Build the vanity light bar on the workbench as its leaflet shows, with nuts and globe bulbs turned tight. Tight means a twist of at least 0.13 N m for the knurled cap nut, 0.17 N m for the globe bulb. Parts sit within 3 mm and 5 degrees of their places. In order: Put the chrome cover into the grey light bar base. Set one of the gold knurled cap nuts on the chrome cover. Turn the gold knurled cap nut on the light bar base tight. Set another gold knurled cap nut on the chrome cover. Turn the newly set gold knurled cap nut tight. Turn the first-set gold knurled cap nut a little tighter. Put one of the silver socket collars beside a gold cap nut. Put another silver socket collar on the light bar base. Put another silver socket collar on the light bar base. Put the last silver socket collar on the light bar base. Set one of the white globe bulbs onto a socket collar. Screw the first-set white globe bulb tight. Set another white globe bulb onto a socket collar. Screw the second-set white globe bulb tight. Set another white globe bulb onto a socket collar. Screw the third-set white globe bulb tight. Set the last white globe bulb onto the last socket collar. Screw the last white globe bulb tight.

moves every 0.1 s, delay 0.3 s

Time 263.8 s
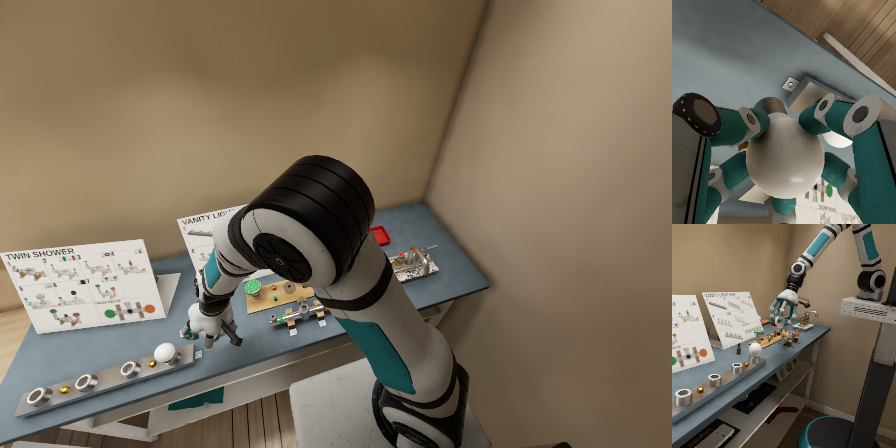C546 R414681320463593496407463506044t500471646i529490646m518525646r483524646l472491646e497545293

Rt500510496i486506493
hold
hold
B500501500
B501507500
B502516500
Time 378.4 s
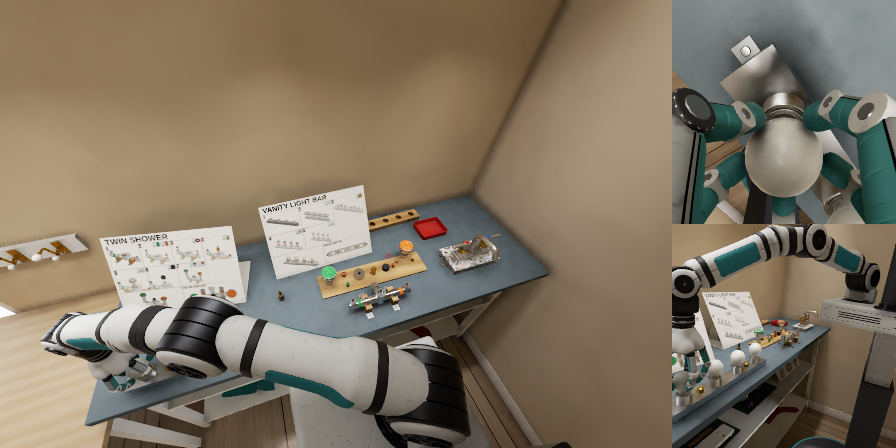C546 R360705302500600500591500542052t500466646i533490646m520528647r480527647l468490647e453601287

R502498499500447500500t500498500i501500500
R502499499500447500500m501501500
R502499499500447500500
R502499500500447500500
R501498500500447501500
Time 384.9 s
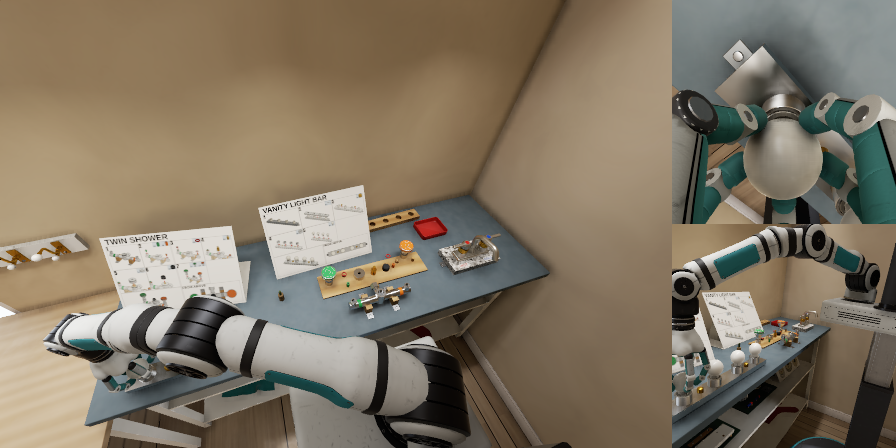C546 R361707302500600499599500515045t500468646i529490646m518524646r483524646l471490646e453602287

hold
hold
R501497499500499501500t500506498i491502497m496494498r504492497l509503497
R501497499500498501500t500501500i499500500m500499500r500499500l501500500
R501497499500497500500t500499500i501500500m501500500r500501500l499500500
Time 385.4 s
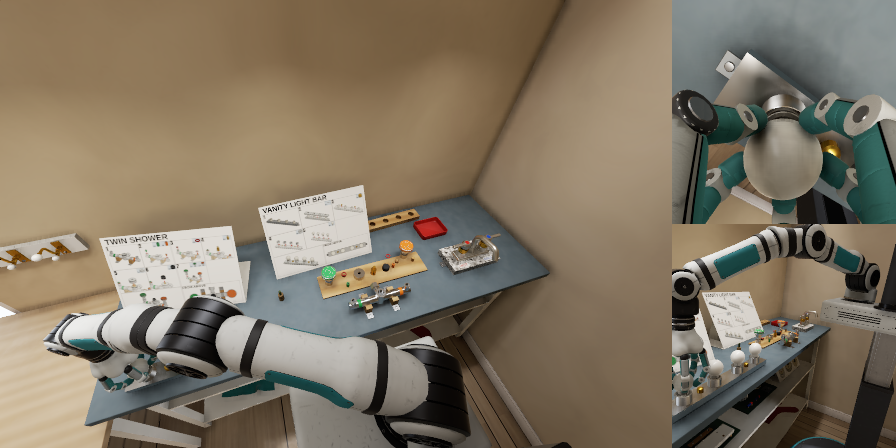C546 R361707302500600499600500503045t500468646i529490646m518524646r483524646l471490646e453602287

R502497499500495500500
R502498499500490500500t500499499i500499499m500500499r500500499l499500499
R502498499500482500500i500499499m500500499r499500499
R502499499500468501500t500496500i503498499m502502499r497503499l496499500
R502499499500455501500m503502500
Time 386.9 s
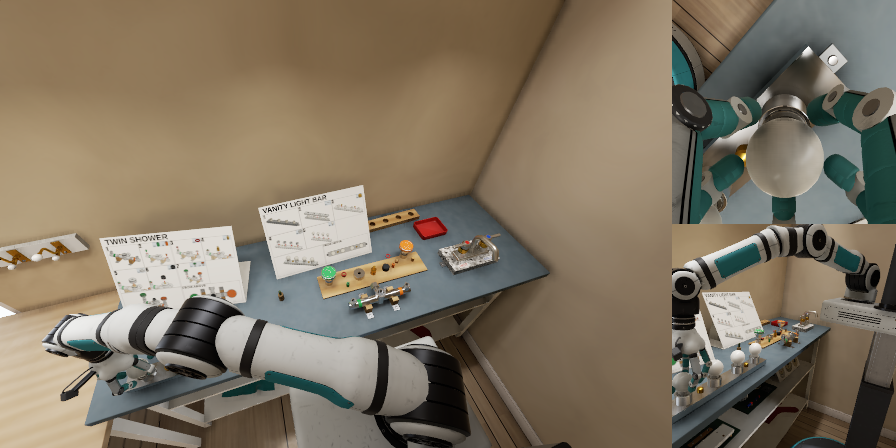C546 R361706302500600500476500597060t500462647i536488647m522531646r478530646l464488647e453602287

R502499499500449501500
R502499500500449500500
R501498500500448500500
R501498499500448500500
R502499499500454500500
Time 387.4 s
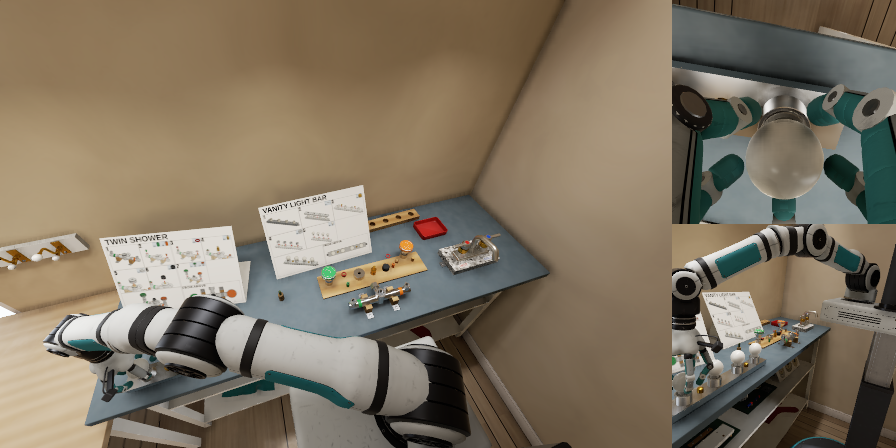C546 R361706302500600500406500535060t500462647i536488647m522531647r478530646l464488647e453601287

R502499499500474500500
hold
hold
Rt500501500i499500500l501500500
R502499500500502500500t500505500i495501500m498497500r502497500l504501500
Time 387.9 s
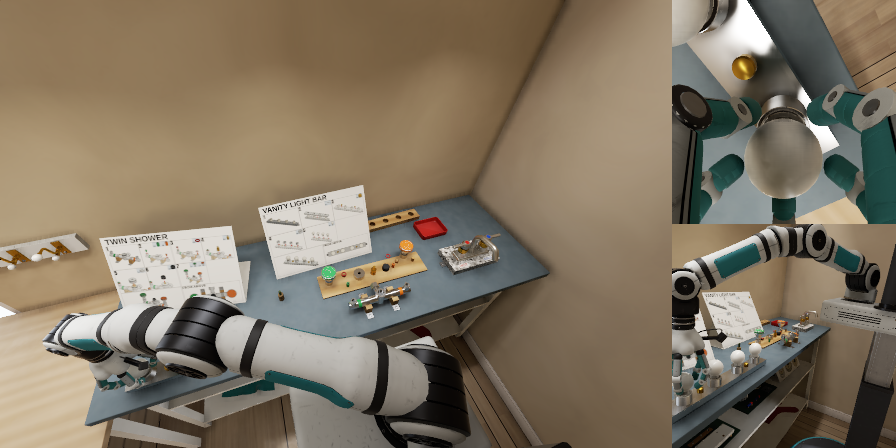C546 R361706302500600499407500464060t500462647i536488647m522531647r478530646l464488647e453602287

R502499500500509500500t500506500i495502500m497496500r503496500l505502500
R502499499500518500500t500506500i495502500m497496500
R502498499500532500500t500504500i495502500m497496500r503496500l505502500
R501498499500545500500t500502499i498501499m499499499r501499499l502501499
R501499500501551500500t500506497i493502497m496494497r504494497l507502497
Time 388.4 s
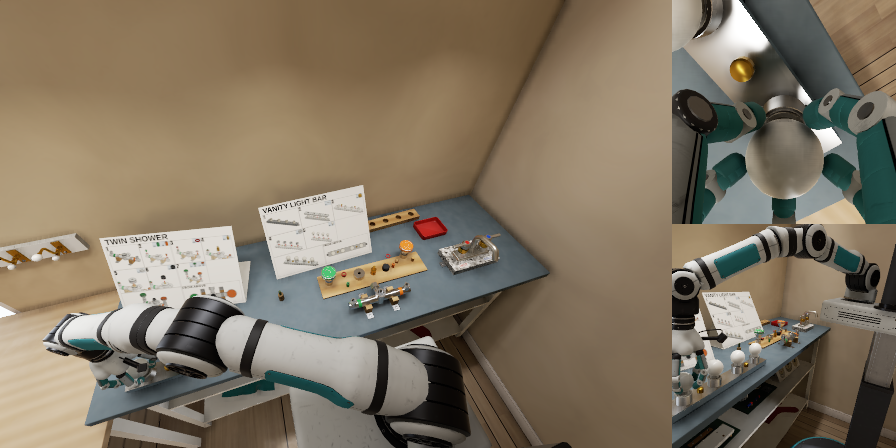C546 R361706302500600499404500473052t500467647i532489647m520528647r480528647l467489647e453602287

R501499500501553500500t500510496i488505494m493490495r507489495l511503495
R501498499500553500500t500511495i485506493m491488494r508488494l512504494
R502497500500552500500l511504496
R502497500500545500500i486505494m492489495
R502497500500535500500l511504496
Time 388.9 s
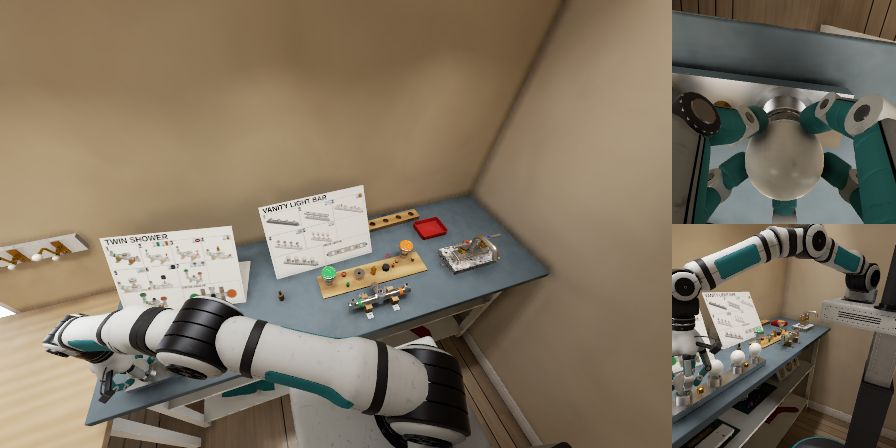C546 R361707302500600500417500556046t500469646i529490646m519526646r482525646l472491645e453602287

R502497500500529501500
R502497500500528501500
R502497500500527500500
R502497500500527500500
R502497500500527500500
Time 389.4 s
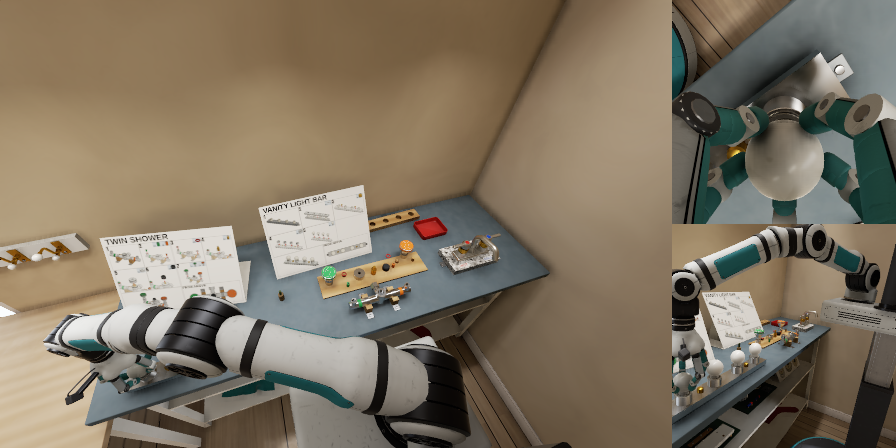C546 R361707302500600500476500597046t500470646i529490646m519525646r482525646l472491645e453602287

R502497500500527500500
R502497500500522500500
R502497500500514500500
R502497500500510500500
R502496500500509500500i487507494r506488495l511503495
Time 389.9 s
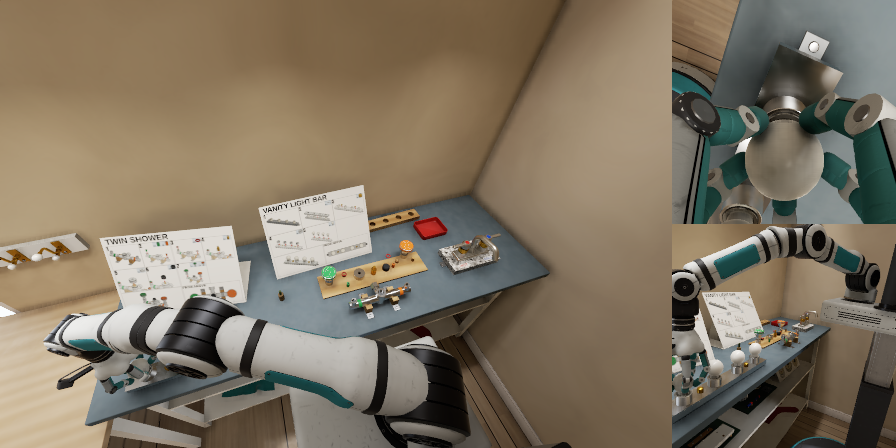C546 R361707302500600499526501597046t500470646i529490646m519525646r482525646l472491645e453602287

R502496500500509500500
R502497500500509500500
R502497500500509500500
R502498499500498500500
hold
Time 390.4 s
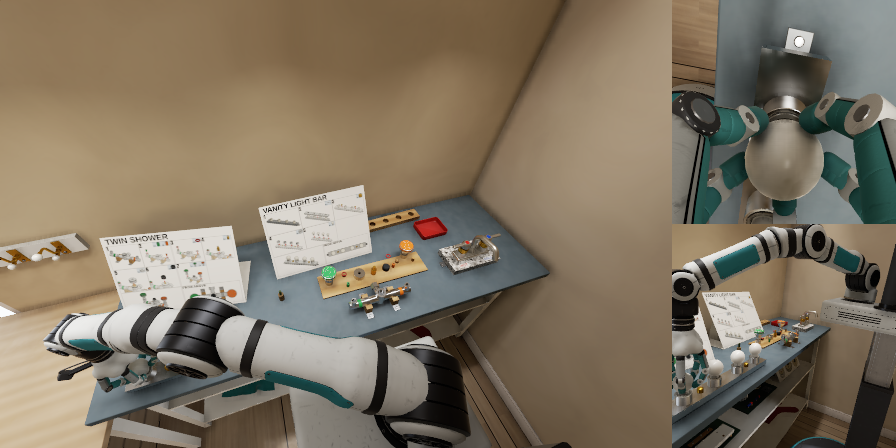C546 R361707302501600499544501590046t500470646i529490646m519525646r482525646l472491645e453602287

hold
hold
hold
R503498499500506500500
R503498499500513500500i486505495m494488495r508489495l511505496
R502498499500516500500
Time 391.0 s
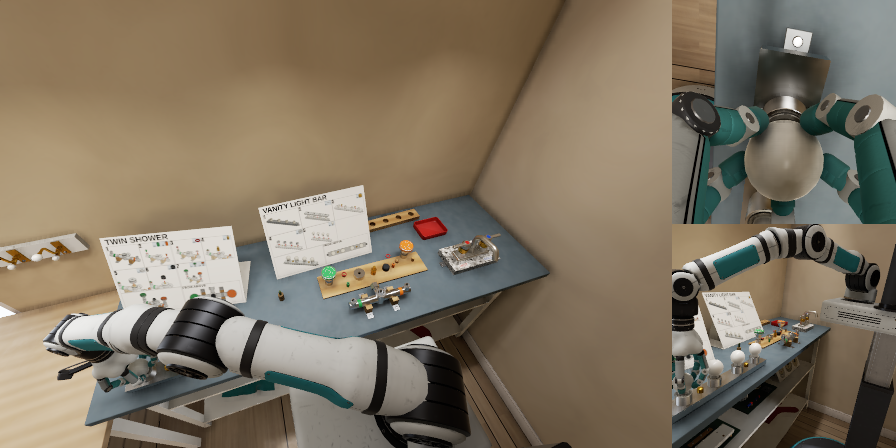C546 R361707302501600499544500590046t500470646i529491646m518526646r481525646l472490645e453603287

R502498499500517500500
R502498500500517500500i486507494m491490495r505487495l511502496
R502498500500517500500
R502498499500517500500t500511496i487509494m489491495r503486495l511500496
R502498499500517500500
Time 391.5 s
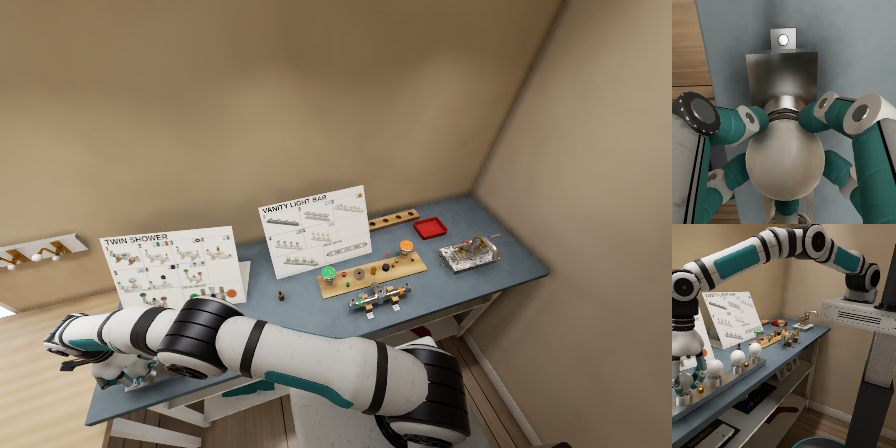C546 R361707302501600499565500576046t500470646i529489646m520524646r484526646l472492646e453603287

R502498499500517500500i488510494m488493495r502485495l512498495
R502498499500516500500
R502498499501512500500i489511494m488494495r501484495l514497495
R502498499500500500500
R502498499m487495495r499483494l514496495
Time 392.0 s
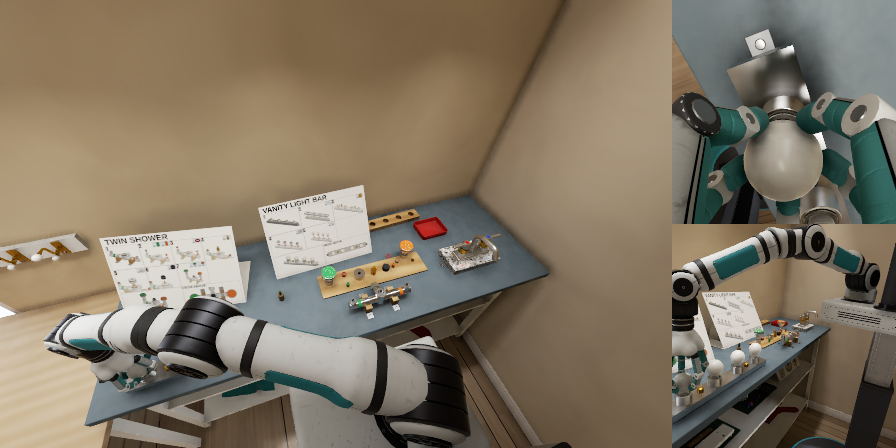C546 R361707302501600499584500554045t500470646i528489646m520523646r485527646l471493646e453603287

hold
hold
hold
Rt500510496i490508495m491494496r504485494l514499495
Rt500505498i495505498m495498498r502493498l507499498
Rt500499500i500499500m499500500r502501500l500501500
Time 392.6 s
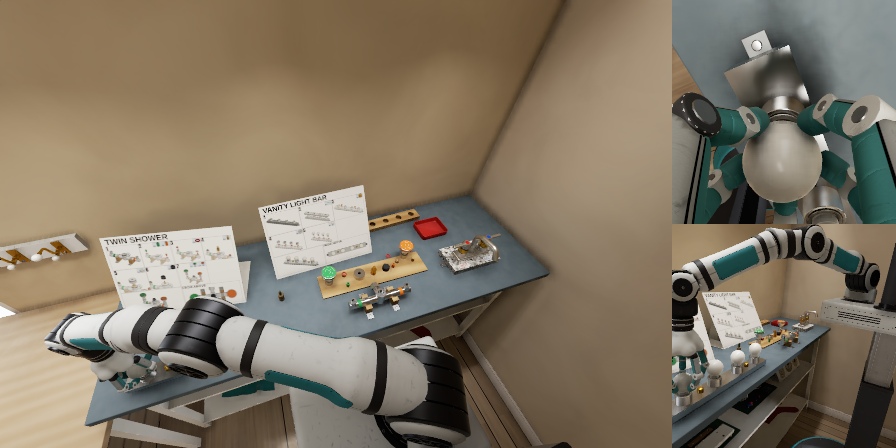C546 R361707302501600499585500553045t500470646i528490646m519523645r482526646l471492646e453603287

Rm500501500r501502500l499500500
Rt500499500i501500500
Rt500499500m500501500l499499500
R502498499t500499500i501500500r500501500l499499500
Rt500494500i505499500m502504500r497505500l495498500
Rt500493500i508499500m504507500r496506500l494497500
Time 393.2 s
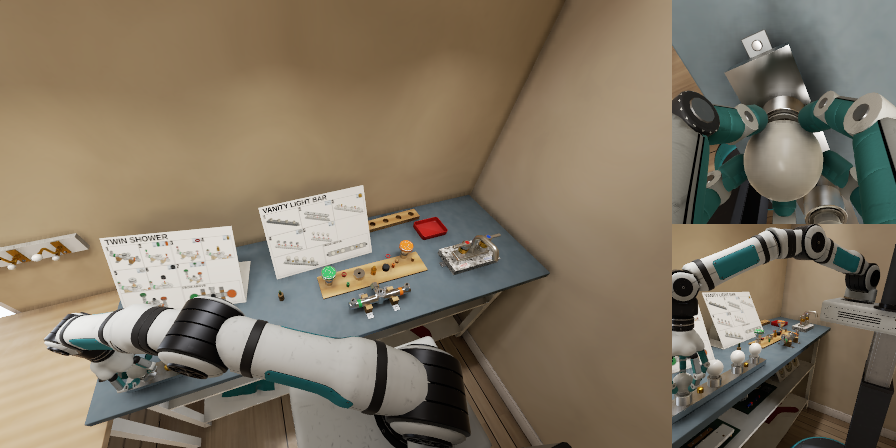C546 R361707302501600499586500552049t500468646i530489646m521525646r481527646l469492646e453603287

Rm503507500r496504500
Ri504500500m501504500r498501500
Ri501500500
hold
R502497499l499499500
R502496499
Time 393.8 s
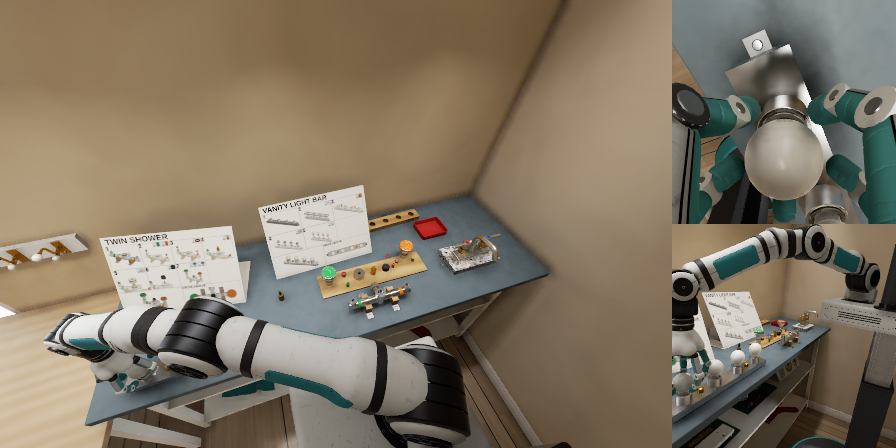C546 R361707302501600499586500552063t500461646i538488646m523532646r477532646l463489646e453603287

R502488499
R502476500
R511467503500498500500
R525464507500495500500
R539472511500491500500
R548486514500486500500
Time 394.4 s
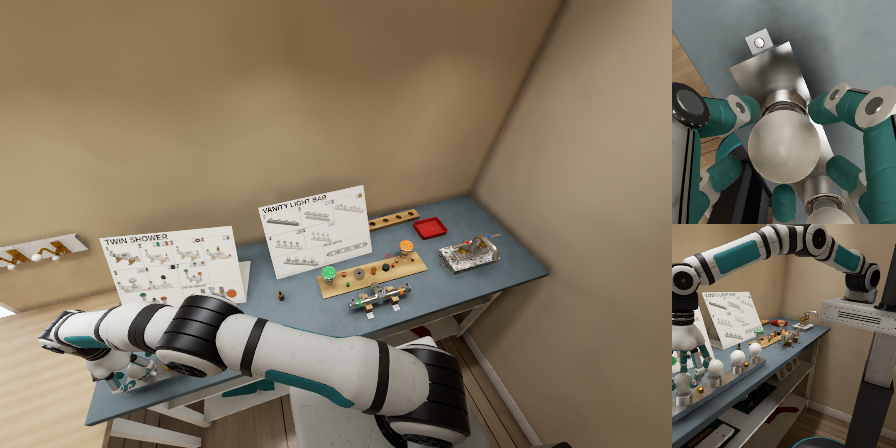C546 R361702302501600499586500552063t500461646i538488646m523532646r477532646l462488646e454600287

R553496515500483500500
R554499516500483500500
R554499516500483499500
R554499516500483499500
R554499515500483499500
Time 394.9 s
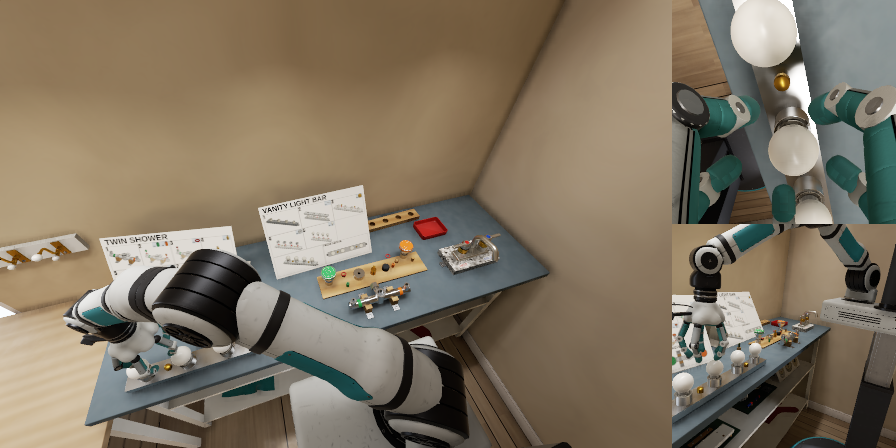C546 R381691309500600499573501568063t500461646i538488646m523532646r477532646l462488646e465574290

R554499515500483500500
R554499516500483500500
R554499516501483499500
R554500516501482499500
R553502516500482500500
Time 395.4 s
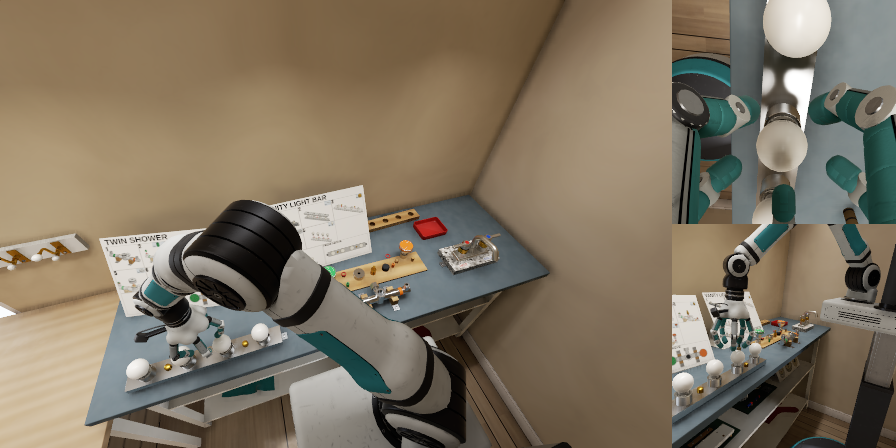C546 R410691318500600499548501588063t500461646i538488646m523532646r477532646l462488646e480558294

R546512513500483500500
R534527510500483499500
R520533505500485499500
R509529502500488500500
R503518500501492500500
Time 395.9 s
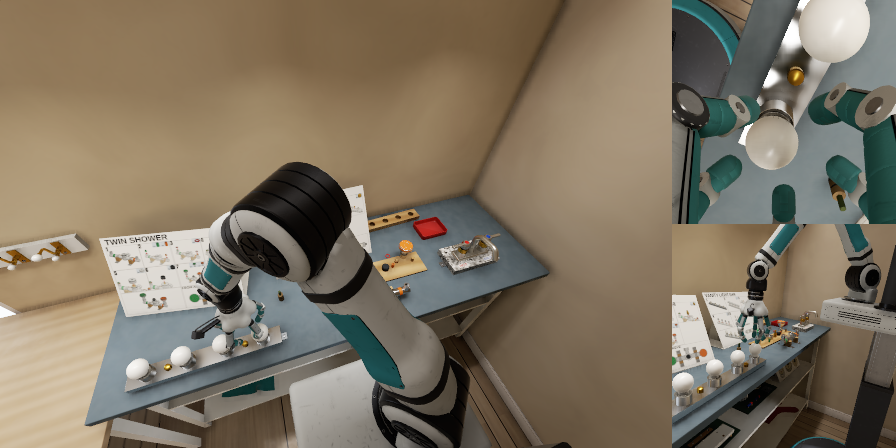C546 R437694327500600499516501599063t500461646i538488646m523532646r477532646l462488646e491550298

R502507499
hold
R502498499500500500500
hold
hold
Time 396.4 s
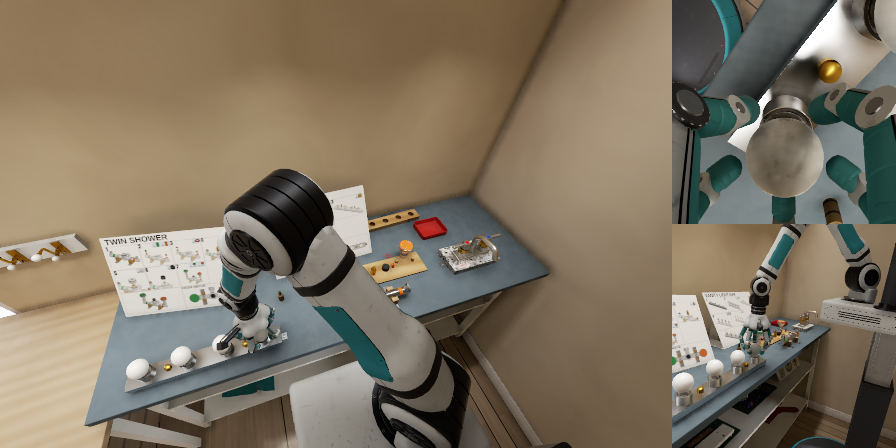C546 R442706328501600500497500600063t500461646i538488646m523532646r477532646l462488646e487556302

hold
R501499500
R500499500
hold
hold
Rm501501500
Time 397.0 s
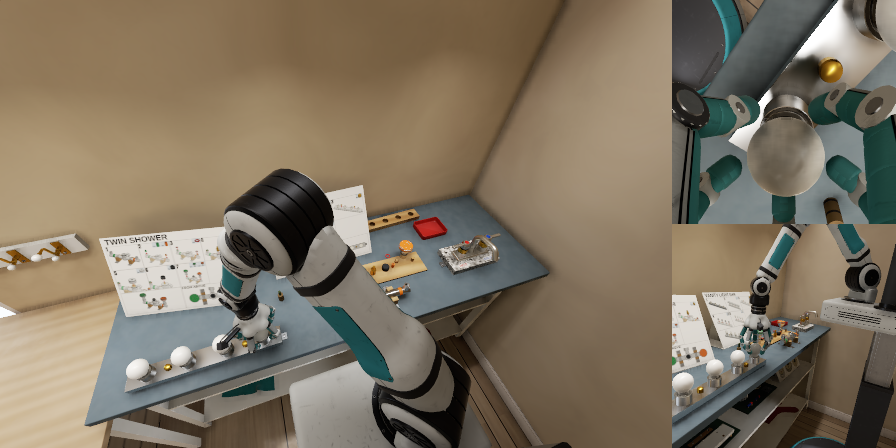C546 R442706328501600500497500600063t500461646i538488646m523532646r477532646l462488646e487555302

R502500500t500503500i497501500m499498500r502497500l503501500
R502501500500502500500t500507500i493502500m496495500r504494500l506502500
R502500500500507500500t500505500i496501500m494492500r503496500l509503500
R501499500500512500500t500505500i495501500m498497500r503496500l504501500
R501499499500517500500t500502500i495501500m498497500r503496500l504501500
R501499499500520501500t500501500i499500500m500500501r501500500l501500500
R501499500501521501500t500504498i495502498m496495498r503496498l507502498
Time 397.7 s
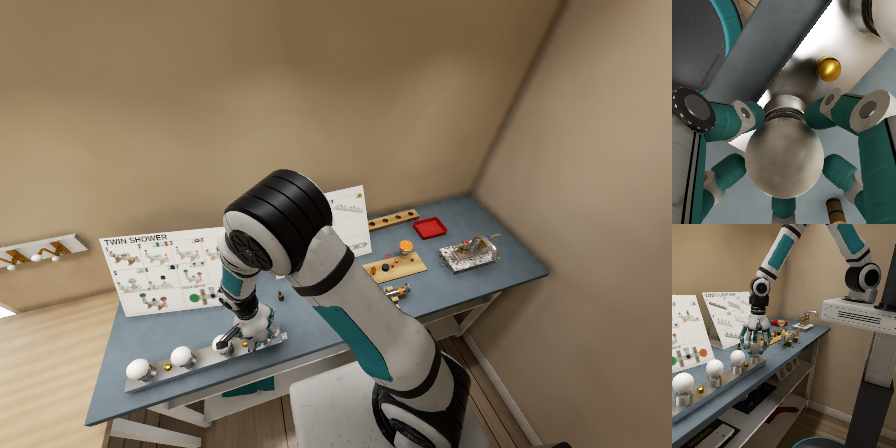C546 R442707328501600499502500600053t500466646i533489647m520528646r480528647l467489646e486556303

R502499500501521500500t500508496i490504495m493490495r506490495l512504495
R501499499500521500500t500511496i486506494m491488494r508488494l515505494
R501498500500522500500t500510496m491490495r507490495l514502494
R501498500500522500500i489509494r505489495l515499494
R501498499500521500500m488494495r503488495l516495494
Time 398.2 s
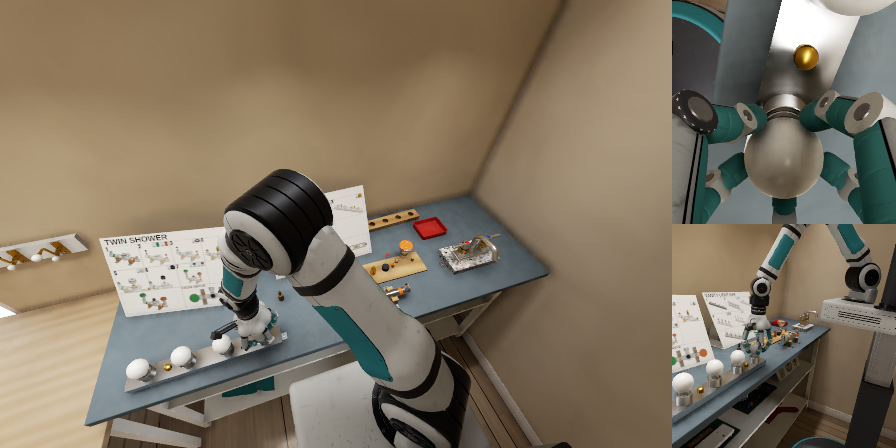C546 R442707328501600500537500593046t500468646i530488646m519524646r483525646l470492646e486556303

R501499499500499500500i491512495m486496495r500486495l517492494
Ri491513495m484497495l518490494
hold
hold
Ri492509496m488496496l518499493
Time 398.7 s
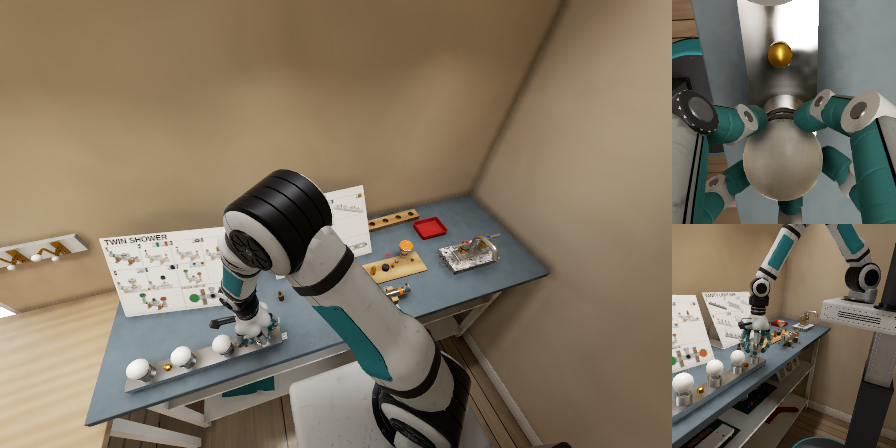C546 R442707328501600500559500581045t500468646i528487645m521521645r486526645l469496646e486556303

Rt500508497i492506496m492494496r505488495l512506494
R503498499t500503499i497503499m495498499r501494499l505503498
Rt500499500i500499500m499500500r500499500l499500500
Rm500501500r499500500
Rt500499500i501500500r499500500l499500500
Rr499501500l499500500
Rt500498500i502501500m500501500r498501500l498499500
Rt500494500i506499500m503506500r496504500l494499500
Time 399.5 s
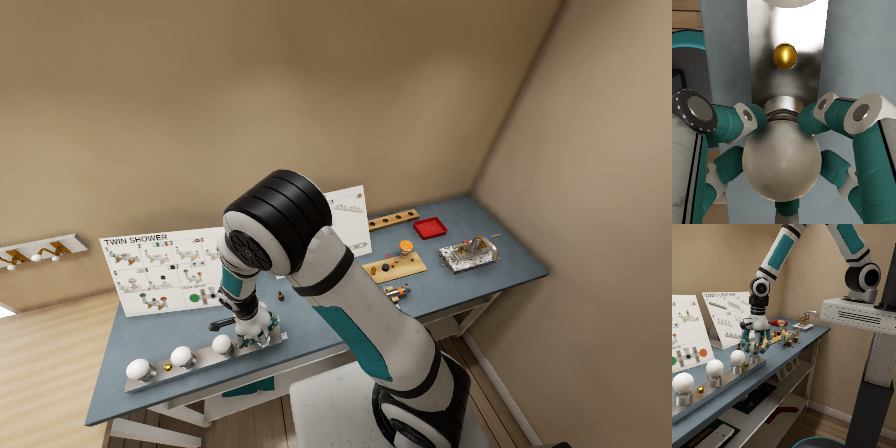C546 R442707328501600500557500582048t500467646i529489646m520524646r483527646l471485646e486556303

Rt500494500i508499500m504508500l493501500
Ri506499500m503506500r497503500l494503500
Rr497501500
R501498499i501500501m500501501r498501501
R501496499
R502487500l499501500
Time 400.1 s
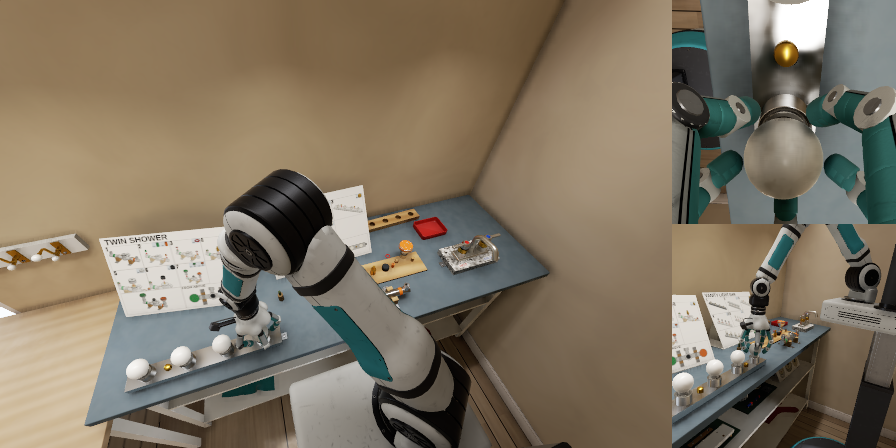C546 R442707328501600499557500582061t500461646i537488646m523531646r479531646l465486646e486556303

R502475500
R501461499
R501450499
R507448496
R516453491
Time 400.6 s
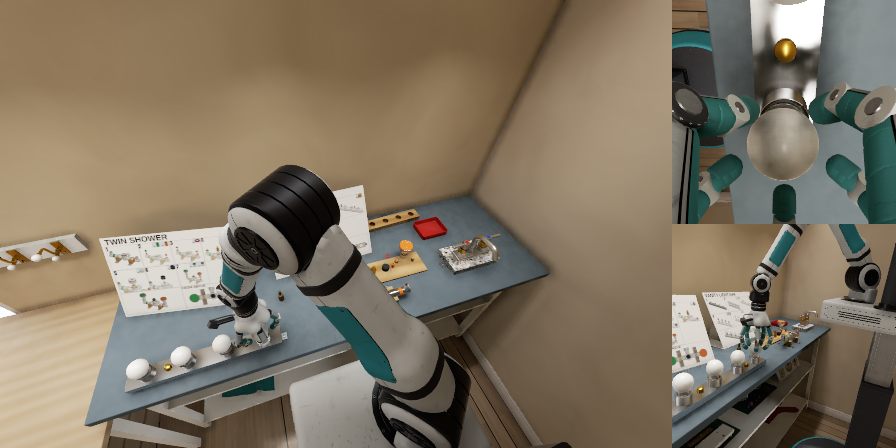C546 R443701328501600500557500582063t500461646i538488647m523532647r477532647l463488646e490553301

R521465488
R521478488
R514489492
hold
R501499499
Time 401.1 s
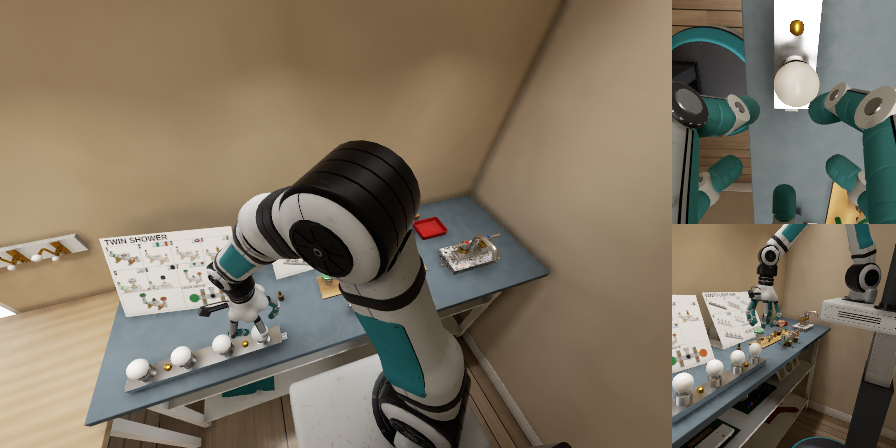C546 R447677326500600500557500582063t500461646i538488647m523532647r477532647l463488646e507540290

hold
hold
hold
hold
hold
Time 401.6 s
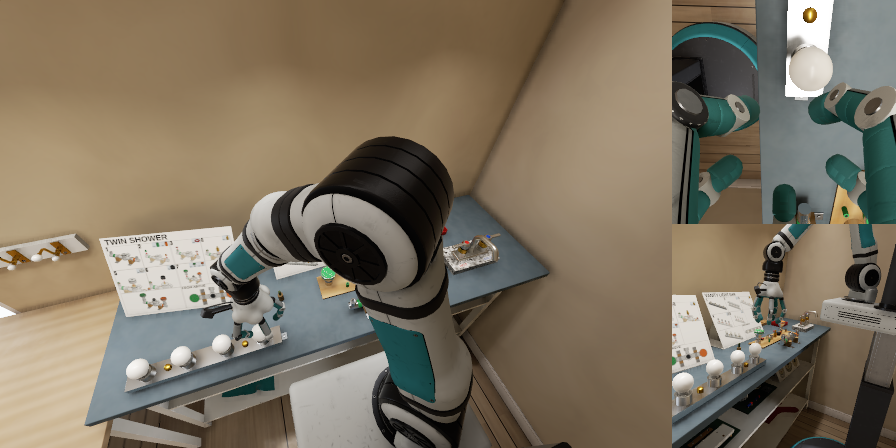C546 R451675323501600500557500582063t500461646i538488647m523532647r477532647l463488646e511538288

hold
hold
hold
hold
hold
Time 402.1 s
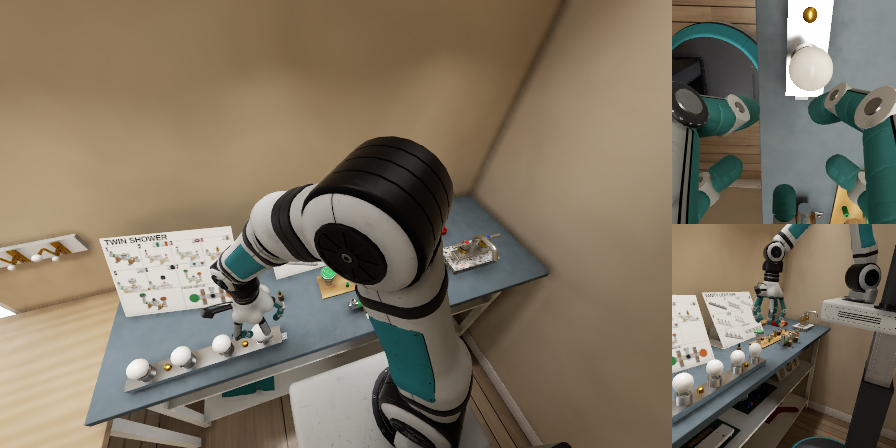C546 R451675323501600499557500582063t500461646i538488647m523532647r477532647l463488646e511538288

hold
hold
hold
hold
hold
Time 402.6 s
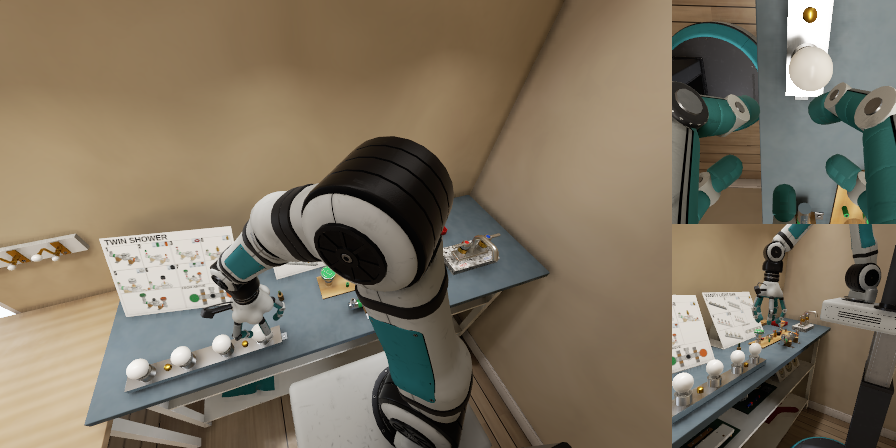C546 R451675323501600499557500582063t500461646i538488647m523532647r477532647l463488646e511538288

done
